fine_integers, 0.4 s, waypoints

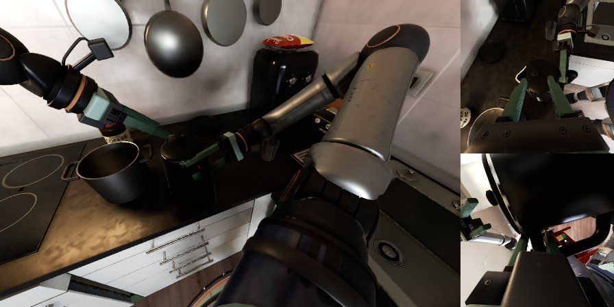R 326 -231 175, 39 90 -21, -44 -2 -90, 32. L 413 -219 275, -12 -65 -75, -98 21 -3, 44. Camera 86 -66 480, 44 -60 -67, -81 -59 0
32645,-23091,17497,-16344,7033,17,3201,41261,-21917,27534,15709,-19779,6277,4400

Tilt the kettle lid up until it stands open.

32952,-23480,15966,-15790,8758,1820,0,41333,-23009,26485,15663,-19694,6266,4400
